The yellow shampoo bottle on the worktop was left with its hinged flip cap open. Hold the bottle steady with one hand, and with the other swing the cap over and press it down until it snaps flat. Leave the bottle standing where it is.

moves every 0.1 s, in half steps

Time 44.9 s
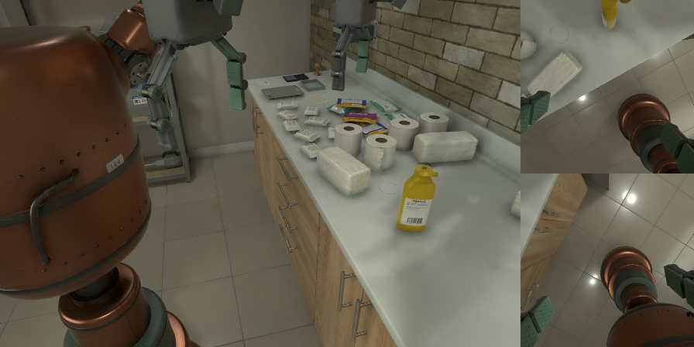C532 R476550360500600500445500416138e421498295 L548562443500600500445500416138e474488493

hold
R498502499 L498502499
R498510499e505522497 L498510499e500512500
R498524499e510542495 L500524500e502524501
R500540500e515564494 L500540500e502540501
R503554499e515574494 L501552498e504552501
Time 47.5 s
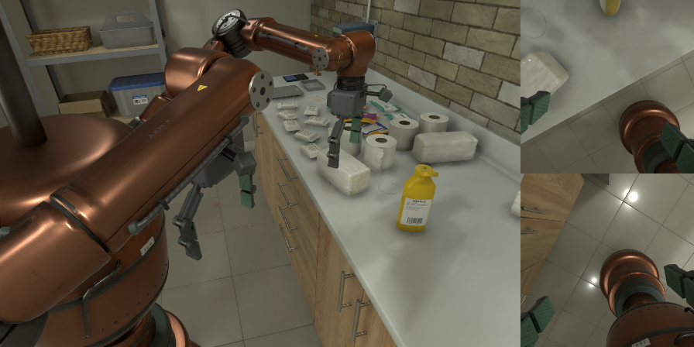C532 R477599360500600500445500416138e433558289 L548612443500600500445500416138e478543499

hold
hold
hold
hold
R518510517498498493461e499480510 L506496494501498496460
R537518534495494484500e502468524 L513488485500496494460
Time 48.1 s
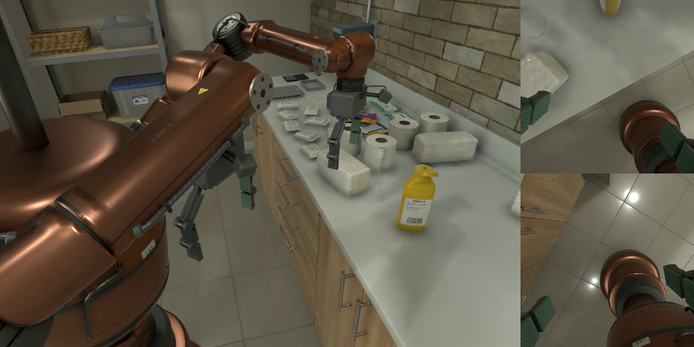C532 R477600361501600500445500416134e434560290 L548612443501600500445500416135e479545500

R563528557491490470500 L523478476500492487460
R583536574489486463500 L529472470499490485460
R596542585488484456500 L536468463500488481460
R603544590488482454500 L539466460500488481460
R604544592487482451500 L539466458500488481460
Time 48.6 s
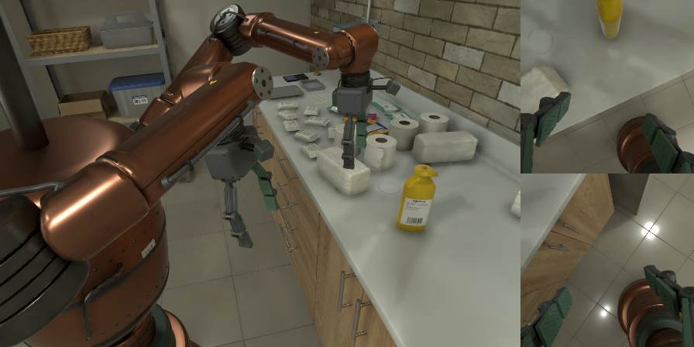C532 R494607375525596493454506411099e438555301 L554606437511599501452506413093e478539494

R605544590487482451500 L539466460500488481460
R607542591487482451500 L539466458500488481460
R607542589489482452500 L541468459500488481460
R609542590489482450500 L541470459500488481460e506480464
R608542587489482450500 L542470457499488478460e510490470
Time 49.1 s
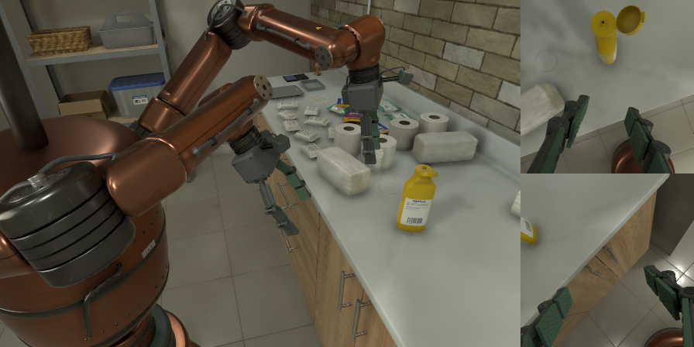C532 R514616392554583490467510406099e445556317 L562600429522597502460512409048e479533486

R610542588488482449500 L540472456499488478460e517500476
R610540588487480451500 L542474457499488478460e518504477
R613540584487480451500 L542476457500488481466e522506474
R614540581487480451500 L543478455500488481500e522508472
R615540579489482452500 L543480455500488481500e523508470
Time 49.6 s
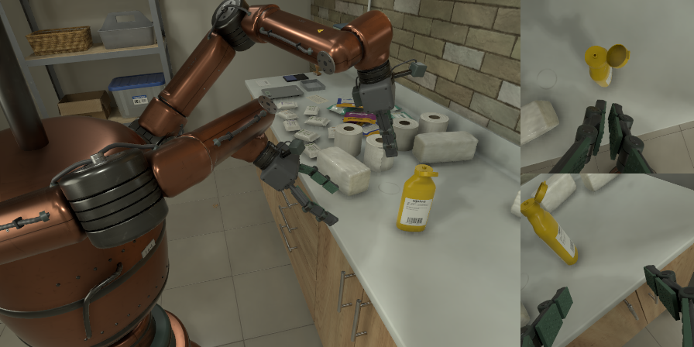C532 R535624408578562491481510402099e449561335 L570596421534594505469516406003e482533480

R615538577489482452500 L543484455500488481500e524510468
R619536574489482452500 L544488456500488481500e524510466
R620536570487482451500 L543492453498488480500e526514467
R619534561489482452500 L543496455498488480500e527516469
R613530553488482456500 L540500456500490481500e527518469
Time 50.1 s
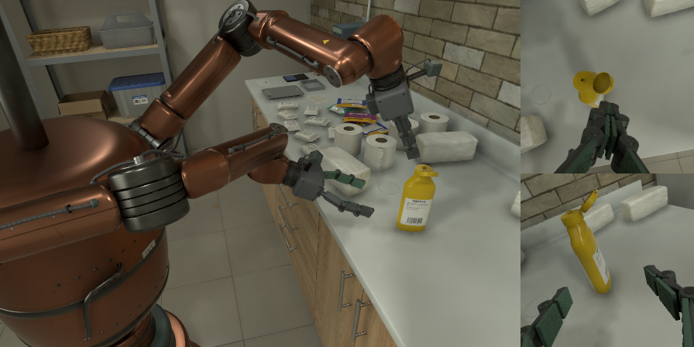C532 R556630420592538496493506400099e452573354 L578594413544590508478519404000e487535473

R600524540490484461500 L536504463499492483500
R585518529492486468500 L529506470501492485500
R564512517494490475500e492576544 L520508477499494489500
R546508507496492482500e496568518 L514506484e511508487
R527504501e500550500 L508504490499498496500e509510497
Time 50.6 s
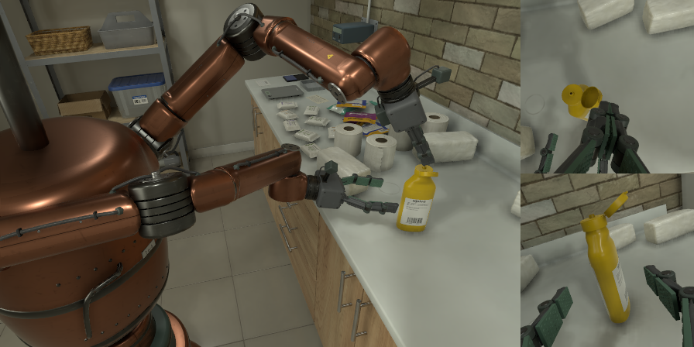C532 R573634426598518502502500400099e450588367 L584595407551585510485521403000e490537468

hold
hold
hold
hold
hold
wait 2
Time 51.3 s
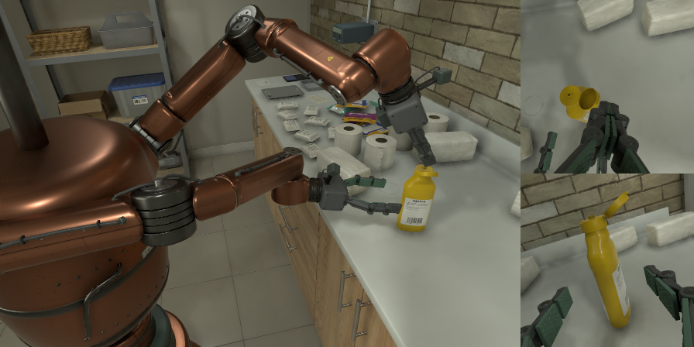C532 R574634426599516503503500400099e450592366 L584595407552585510485521403000e491538468

L498498499
hold
L498498499
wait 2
L498498499
hold
R500498500e502504501 L498496499e500506500
Re505506497 Le500510500
Re506508494 Le500516500
R500498500501500498500e507508492 Le499518502
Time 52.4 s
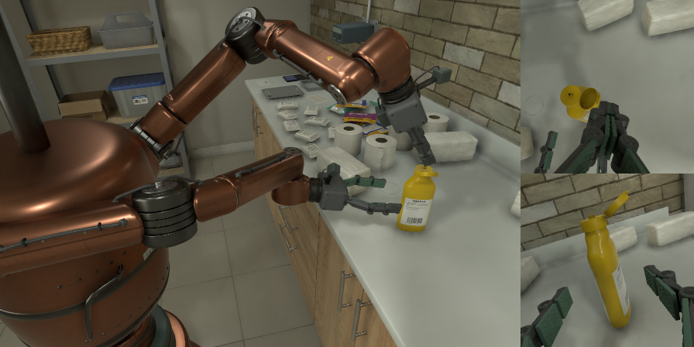C532 R574634426599516503503500400099e451593366 L584595407552585510485521403000e491539468

Re508510490 Le502522501
Re511510487 Le502526501
Re511512485 Le502530501
Re513514481 L498498499e502534501
R500496500e515514482 Le503538499
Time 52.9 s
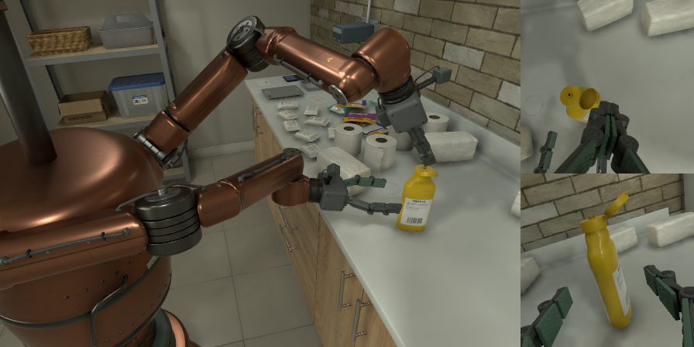C532 R574634426599516503503500400099e452595363 L584595407552585510485521403000e491544468

Re515516480 Le503542499
Re515518480 L498496499e505546497
Re516520478 Le505548497
R498496499e516522478 Le508550496
R498496499498500499500e515522480 Le508550494
